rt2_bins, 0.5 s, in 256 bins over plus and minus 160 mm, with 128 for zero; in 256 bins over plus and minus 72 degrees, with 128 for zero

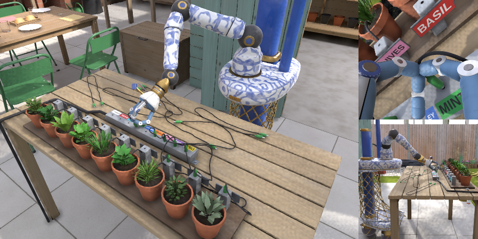R 635 -222 83, 87 -12 -48, -49 -33 -81, 0, tips 0 -6 134, 7 5 135, -7 4 133. Base. Camera 1229 480 736, -64 -49 -58, -60 80 -1

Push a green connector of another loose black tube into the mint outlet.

0 121 127 124 134 162 126 255 128 127 129 130 129 130 127 129 130 128 128 128
